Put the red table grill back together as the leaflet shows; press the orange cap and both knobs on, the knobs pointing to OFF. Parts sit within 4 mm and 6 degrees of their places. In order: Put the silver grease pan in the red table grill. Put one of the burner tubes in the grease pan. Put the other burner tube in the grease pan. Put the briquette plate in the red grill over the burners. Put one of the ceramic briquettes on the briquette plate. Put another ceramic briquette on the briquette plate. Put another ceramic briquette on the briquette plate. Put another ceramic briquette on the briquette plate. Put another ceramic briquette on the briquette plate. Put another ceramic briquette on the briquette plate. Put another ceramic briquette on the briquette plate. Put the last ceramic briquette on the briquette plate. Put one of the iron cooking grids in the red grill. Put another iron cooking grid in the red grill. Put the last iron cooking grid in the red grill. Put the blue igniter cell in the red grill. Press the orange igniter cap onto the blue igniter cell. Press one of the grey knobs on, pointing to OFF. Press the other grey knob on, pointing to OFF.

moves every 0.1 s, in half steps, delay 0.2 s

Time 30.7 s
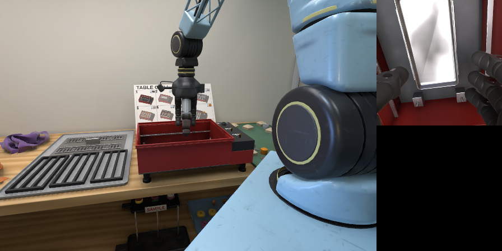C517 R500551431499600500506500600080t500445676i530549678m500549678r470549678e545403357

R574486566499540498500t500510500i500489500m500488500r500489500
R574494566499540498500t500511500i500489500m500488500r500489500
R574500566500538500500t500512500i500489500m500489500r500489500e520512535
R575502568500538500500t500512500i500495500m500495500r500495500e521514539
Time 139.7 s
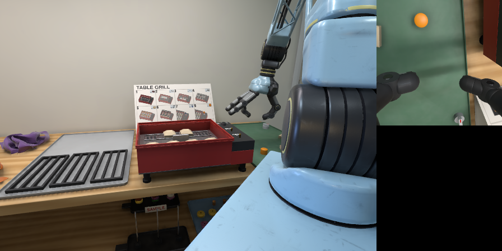C517 R579556465487599501401487509052t500462661i530622659m500537663r470624657e574412377

R577510541499538494500
R577508541499538494500
R575510542500538496500
R575514542500538496500
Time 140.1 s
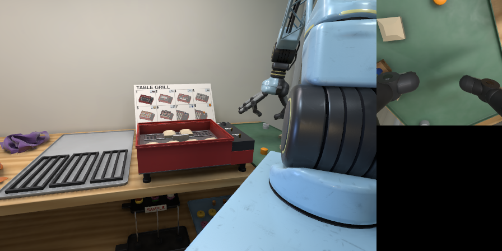C517 R596558474491600503407490536052t500462661i530622659m500537663r470624657e578417384

R575518542498538494500
R578526545498536494500
R578534545498534496500
R571548539499528498500
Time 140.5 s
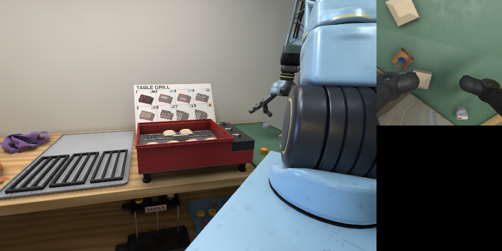C517 R612562484495600503421494561052t500462661i530622659m500537663r470624657e582424394

R558558534501520497500
R537556521501510497500
R517544510501504497500
R503526503
